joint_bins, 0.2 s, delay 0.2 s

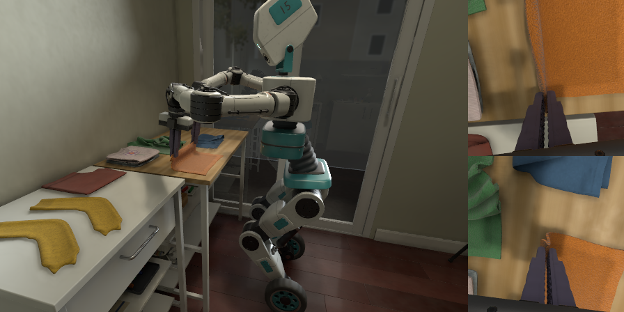R joints 106 1 -106 81 -78 76 -14, 474 56 831, 12 1 -99, -99 -2 -12, 4. L joints 92 56 -89 107 87 -88 -38, 475 263 831, 12 0 -99, -99 -1 -12, 6. Torso joints 240. Base. Camera 4 1094 1163, 23 -91 -34, -97 -25 3

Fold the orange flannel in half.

133 129 128 146 123 126 145 3 127 139 129 149 124 130 138 15 128 128 128 128
